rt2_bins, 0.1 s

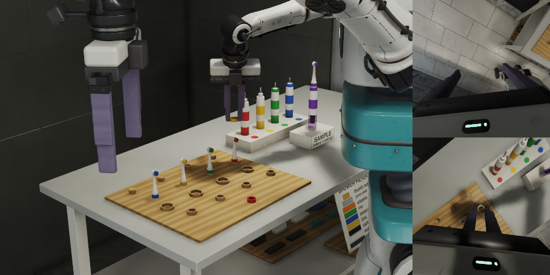R 413 -416 150, 6 -25 -97, -98 -18 -1, 21. L 471 422 392, 0 0 -100, 0 -100 0, 128. Base. Camera 178 1340 769, 16 -92 -36, -99 -17 -2

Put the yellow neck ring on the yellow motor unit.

0 123 110 134 127 128 135 255 128 128 128 128 128 128 0 128 128 128
